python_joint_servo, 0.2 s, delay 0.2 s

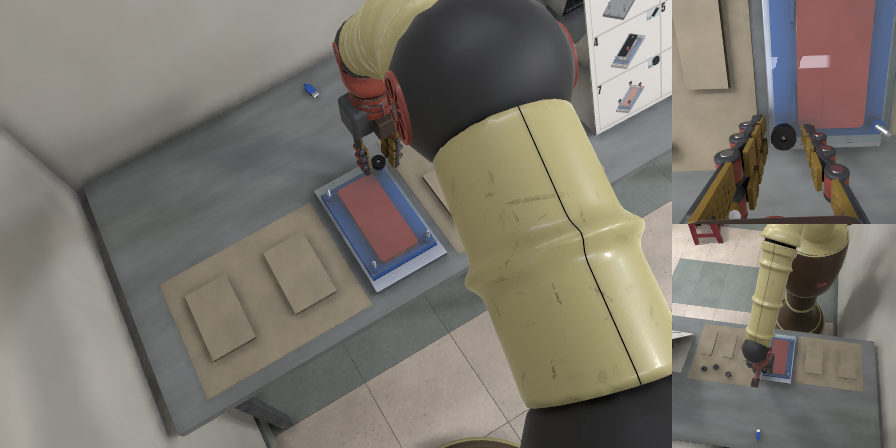R joints 40 40 29 68 0 43 166, 553 -440 66, 0 0 -100, 45 89 0, 36. Torso joints 330. Base. Camera 236 -27 900, 33 -29 -90, -82 -55 -13
arm.servo_j([0.701, 0.702, 0.501, 1.194, 0.002, 0.743, 2.906])
arm.gripper.move(0.036)
torso.move(0.330)
base.move(0.000, 0.000, 0.000)

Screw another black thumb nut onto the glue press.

arm.servo_j([0.736, 0.699, 0.473, 1.173, 0.000, 0.796, 2.449])
arm.gripper.move(0.041)
